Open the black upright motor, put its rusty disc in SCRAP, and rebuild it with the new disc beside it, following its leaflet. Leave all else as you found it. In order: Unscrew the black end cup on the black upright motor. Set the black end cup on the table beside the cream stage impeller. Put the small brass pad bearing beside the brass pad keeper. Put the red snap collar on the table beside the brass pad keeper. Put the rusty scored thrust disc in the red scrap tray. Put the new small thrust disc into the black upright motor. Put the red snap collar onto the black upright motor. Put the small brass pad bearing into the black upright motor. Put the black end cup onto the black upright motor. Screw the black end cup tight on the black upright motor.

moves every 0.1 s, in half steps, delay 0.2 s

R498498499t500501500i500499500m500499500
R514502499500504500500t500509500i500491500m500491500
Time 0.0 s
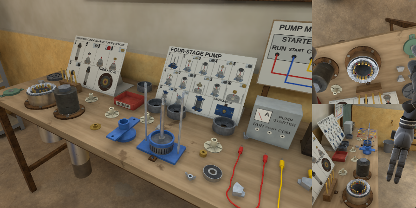C528 R328549450499600500431499573153t500408677i515590678m485590678e401448366

R540510499500512500500t500512500i500488500m500488500
R568518499500518500500t500511499i500489499m500489499
R588522500500520500500t500508499i500490499m500490499e550502474
R599524499500518500500t500506500i500496500m500496500e543490463
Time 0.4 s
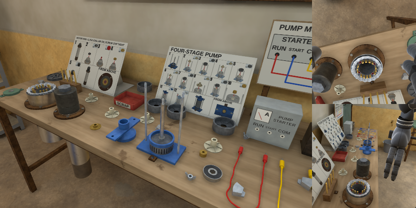C528 R334551451499600500435499576139t500419677i515579679m485579679e404449365

R601524498501518498500t500506500i500495500m500495500e550498468
R601524500501518498500t500498501e560514477
R600526502500518500500t500507502i500488501m500488501e561522483
R600526502500518500500t500502500i500498500m500498500e558522483
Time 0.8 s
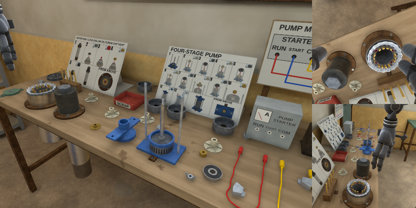C528 R357557451499600500448499585123t500426677i515571678m485571678e418450359

R601526500501520498500e555522481
R599526499501520498500t500500499
R598526501500518497500t500500499
R592524501500518497500i500501500m500501500
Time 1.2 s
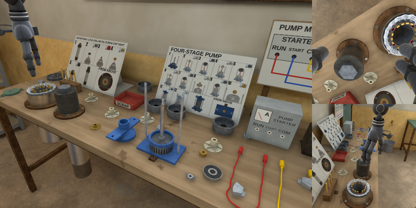C528 R378563452498600501460499592117t500429677i515568678m485568678e430455355

R577520501500518500500
R551514501501514498500e523512491
R523504501
R500498500500502497500
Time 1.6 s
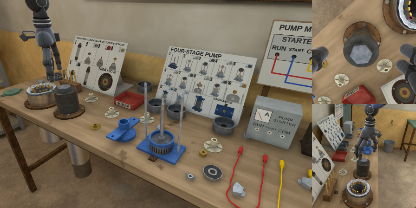C528 R395568453498600501471499596118t500429677i515569678m485569678e439459352

hold
hold
hold
hold
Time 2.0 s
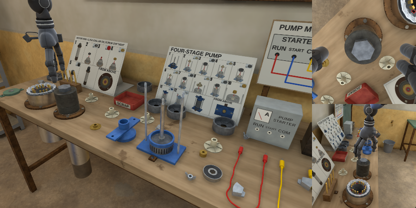C528 R396568453499600501472499596118t500429676i515569678m485569678e438458352

R494496501
hold
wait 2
R510522503500516500500t500501500
R522550505500534500500t500507501i500495501m500495501
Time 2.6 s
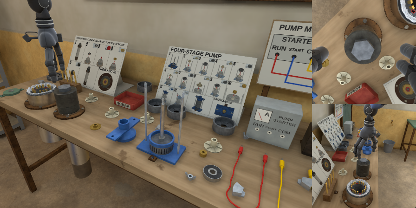C528 R396568453499600501472499596118t500429676i515569678m485569678e438458352

R520580504500544500500t500503500i500497500m500497500
R512592502501544498500t500507501i500495501m500495501e538564526
R503584500501542498500t500499500i500500499m500500499e531558526
R497562500501538498500t500505500i500495500m500495500e525548520
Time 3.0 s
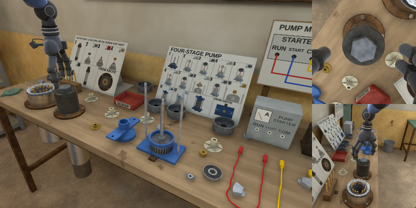C528 R399577454499600500492499600111t500433677i515566679m485566679e443466355

R496532499500524500500t500497499i500502499m500502499e515532513
R496510499500510500500
Ri500503500m500503500
hold
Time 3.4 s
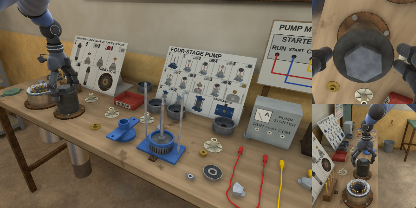C528 R400592454500600500518500598105t500436677i515563678m485563678e448475359

Rt500505500i500495500m500495500
R500498500500498500500t500514500i500488500m500488500
R502498501500496500500i500488500m500488500
R500498500500496500500i500488500m500488500
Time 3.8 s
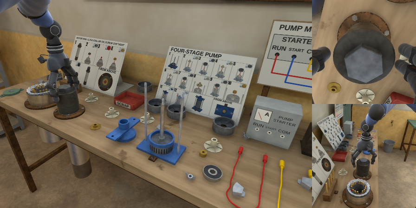C528 R400592454500600501518499598106t500435676i515564678m485564678e448475359

Rt500493500i500499500m500499500
Rt500504501i500493500m500494500
Rt500518499i500485499m500486499
Rt500528497i500478498m500478498
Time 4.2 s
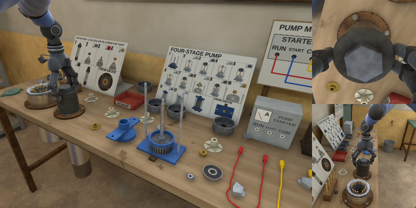C528 R400592454499600501517500599093t500439677i515555678m485555678e448475359

hold
Rt500530495i500473496m500473496
R497496500500498500500
R497496500500486500500t500530496
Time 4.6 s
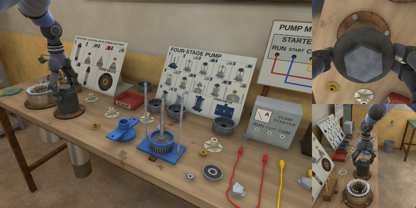C528 R400592454499600501516499599088t500443677i515553678m485553678e448475358

R497496500500470500500
R497496500500448500500e487484500
R497496500500430500500
R498496499500412500500e476472498
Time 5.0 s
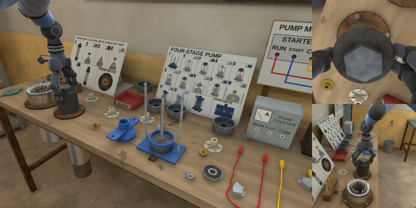C528 R400592454499600501503499600087t500443677i515553678m485552678e448475358

R498496499500402500500
R498496499500396500500e470468499
R500496500500394500500
R500496500500392500500e463464501
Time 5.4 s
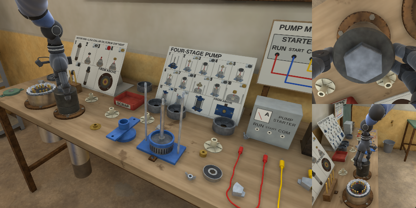C528 R400592454499600500435499576087t500443677i515553678m485553678e442467357

R500496500500394500500
R500496500500394500500
R501496498500394500500e457466501
R501496498500394500500
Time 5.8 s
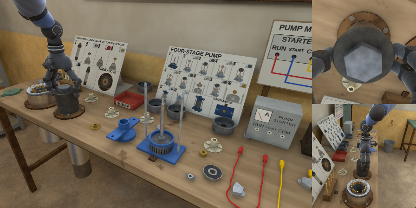C528 R400592454499600500400499509087t500443677i515553678m485553678e434460357

R503494500500394500500
R503494500500394500500e452468502
R503494500500392500500
R503494500500390500500
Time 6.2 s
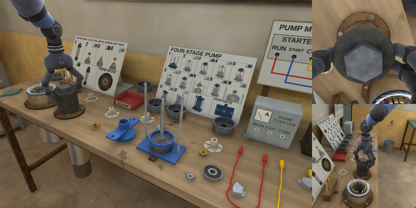C528 R400592454499600499423499437087t500443677i515553678m485553678e424452356

R504494501500388500500e444470505
R504494501498388499500
R504494501498390499500
R504494501500390500500e444478505
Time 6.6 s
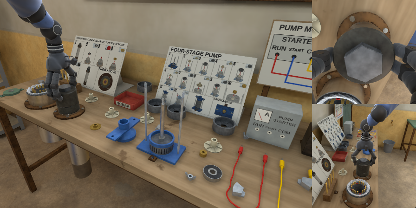C528 R399592454500600499493499400087t500443677i515553678m485553678e412445356

R504494501499388502500
R503494503498388499500
R503492503498390499500
R503492503498394499500e454490509
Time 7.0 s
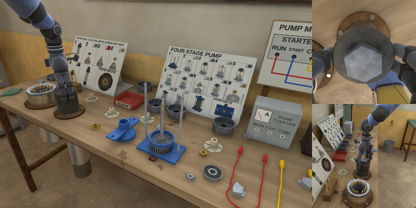C528 R400592454500600500567500426087t500443677i515553678m485552678e401440356

R503494503500404497500e474496507
R503494503500412497500e497500503
R502494501500414497500
R502494501498414499500e493502505
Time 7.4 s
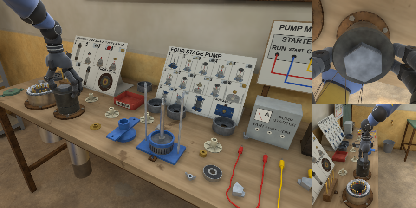C528 R400592454500600500599500488087t500442677i515552678m485552678e396439357

R500494503500426497500m500476497e500504503
R502494501501456498500
hold
hold
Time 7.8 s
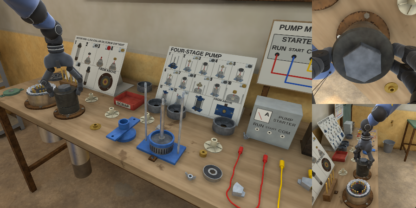C528 R400592454500600501592500538087t500442676i515552678m485551678e395439357

R498498499500500500500
hold
hold
hold
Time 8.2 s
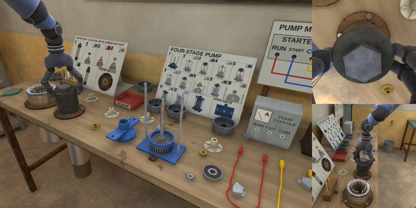C528 R400592454499600501592501539087t500442677i515552678m485551678e396439357

hold
R499496502501506498500t500516499i500487499m500488499e510506503
R499494502500512497500t500500501i500499500m500499500e520508501
R500494500500516497500t500499500i500502500m500501500
R499494502501522498500t500498500i500503500m500503500e540514499
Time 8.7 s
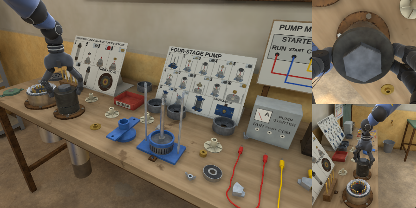C528 R400592454500600501593500537088t500441676i515552678m485552678e397439356

R497496500501550498500t500498500i500504500m500504500e592536496
R497500500500582500500t500495500i500509500m500510500e613550498
R498502499500602500500
R496498499500606497500t500499500
